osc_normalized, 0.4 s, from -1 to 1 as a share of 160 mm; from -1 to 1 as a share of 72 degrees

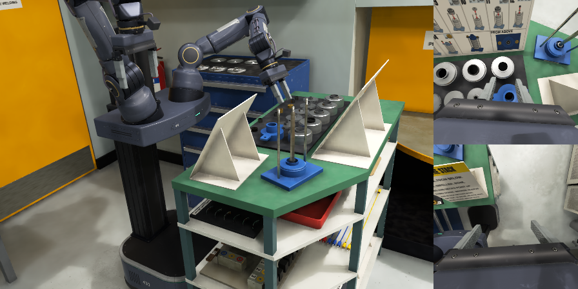R 343 -401 1218, 0 0 -100, 0 -100 0, 110. L 538 130 1019, 49 -10 -87, -19 -98 1, 42. Base. Camera 1067 -1106 1453, -52 75 -42, 84 54 -7

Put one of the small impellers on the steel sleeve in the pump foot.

[0.000, 0.002, 0.001, 0.000, 0.000, 0.000, -1.00, -0.144, 0.458, -0.319, 0.000, -0.001, 0.019, 0.23, 0.000, 0.000, 0.000]
